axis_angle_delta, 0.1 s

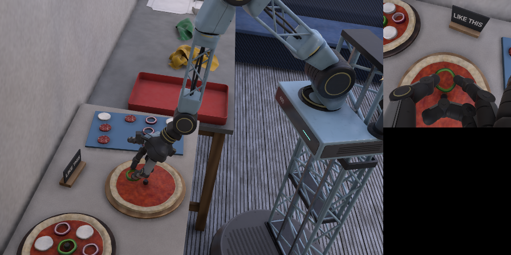R 718 4 93, 56 -6 -83, -10 -99 0, 28, tips 0 -28 176, 30 128 154, 0 24 181, -30 -25 119. Camera 908 1061 1162, -26 -74 -62, -96 24 12

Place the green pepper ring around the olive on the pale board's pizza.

position: -3.1 0.4 0.1; rotation: 0.02 -0.12 -0.99 2.1; gripper: 1.4; thumb: 0.0 0.5 -0.1; index: 0.0 0.1 -0.1; middle: 0.0 -0.5 -0.2; ring: 0.0 0.0 0.0
